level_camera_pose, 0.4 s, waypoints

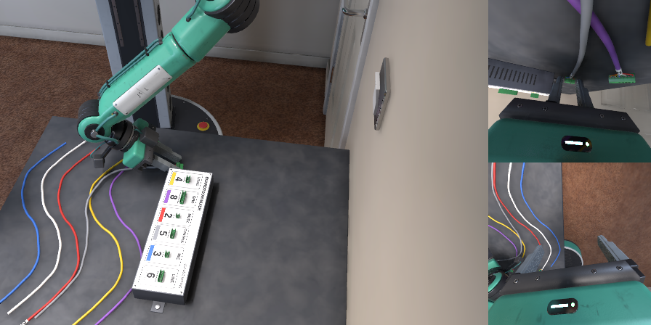R -546 752 651, 0 100 0, -100 0 -4, 110. L -149 921 789, 74 67 2, -3 0 100, 27. Camera 938, 1 76 65, 100 -1 0
R363688413500600500400500496110 L463730447574567502497500600027

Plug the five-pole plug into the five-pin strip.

L463731447574567501498500600000
